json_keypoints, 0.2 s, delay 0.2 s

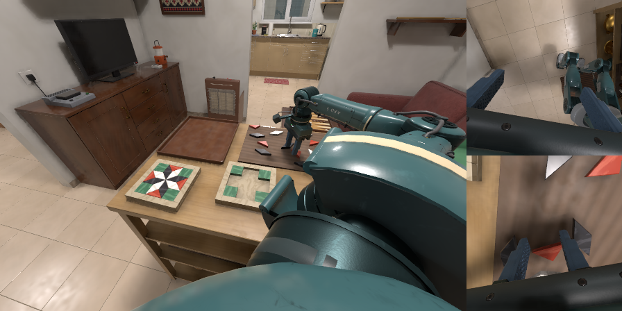R 252 -634 51, 1 0 -100, 81 -59 1, 44. L 262 402 379, 0 0 -100, 0 -100 0, 110. Base. Head -50 40. Camera 84 -65 468, 49 -59 -64, -77 -64 0
{"right": {"points": [250.2, -634.1, 171.2, 226.0, -615.3, 50.9, 277.3, -652.7, 51.6]}, "left": {"points": [261.6, 401.7, 499.1, 261.6, 336.6, 379.2, 261.6, 466.6, 379.0]}, "base": [0.0, 0.0, 0.000], "head": [-0.874, 0.700]}

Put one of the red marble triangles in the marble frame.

{"right": {"points": [246.9, -638.0, 171.3, 228.6, -613.4, 51.0, 269.0, -662.4, 51.6]}, "left": {"points": [261.6, 401.8, 499.1, 261.5, 336.6, 379.2, 261.6, 466.6, 379.0]}, "base": [-0.2, 0.0, 0.000]}
